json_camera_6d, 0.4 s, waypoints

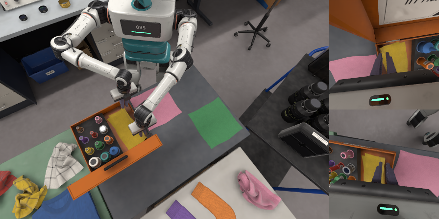R -236 -25 999, -20 47 86, 82 -40 41, 14. L -121 131 937, -12 43 90, -84 44 -33, 14. Base. Camera 1849, 5 -38 -92
{"right": {"position": [-0.236, -0.025, 0.999], "rotation": [-0.536, -0.787, 0.305, 0.821, -0.402, 0.406], "gripper": 0.014}, "left": {"position": [-0.121, 0.131, 0.937], "rotation": [0.535, 0.788, -0.304, -0.836, 0.442, -0.326], "gripper": 0.014}, "base": [0.000, 0.000, 0.000]}

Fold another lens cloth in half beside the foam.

{"right": {"position": [-0.211, -0.058, 0.983], "rotation": [-0.529, -0.791, 0.306, 0.836, -0.426, 0.346], "gripper": 0.030}, "left": {"position": [-0.099, 0.100, 0.921], "rotation": [0.528, 0.794, -0.301, -0.840, 0.437, -0.321], "gripper": 0.031}, "base": [0.000, 0.000, 0.000]}
